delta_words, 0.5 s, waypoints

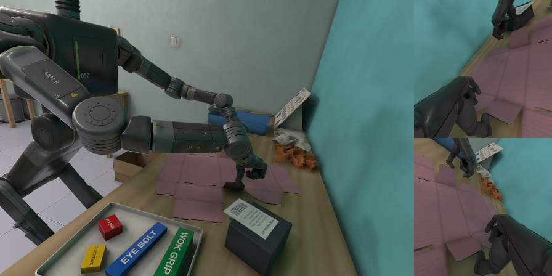R 173 368 567, 8 99 6, 71 -10 69, 29, tips 14 17 107, 16 77 107, 6 44 74, -10 40 66, -21 39 60. L 180 368 857, 8 99 -7, -69 10 72, 29, tips 14 -16 107, 16 -77 107, 6 -43 75, -10 -40 66, -22 -39 59. Base. Camera 423, 5 37 93, 99 -12 0

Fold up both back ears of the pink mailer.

R right 3 down 16 away 80 tipaway 0 close 1t506501499i500500500m500500500r500500500l500500501 L left 1 down 17 near 78 tipaway 0 close 2t506499499i500500500m500500500r500500500l500500500 B500500500
